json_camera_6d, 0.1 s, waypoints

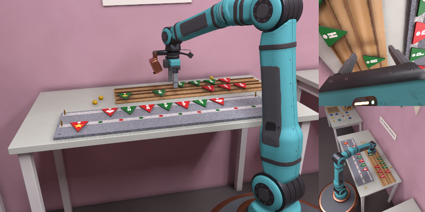R 66 -116 1422, 2 93 37, 19 36 -91, 93. Camera 499, -3 -93 -38
{"arm": {"position": [0.066, -0.116, 1.422], "rotation": [0.981, -0.091, 0.169, 0.191, 0.359, -0.913], "gripper": 0.093}}

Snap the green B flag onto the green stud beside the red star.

{"arm": {"position": [0.118, -0.136, 1.471], "rotation": [0.983, -0.094, 0.158, 0.182, 0.367, -0.912], "gripper": 0.093}}
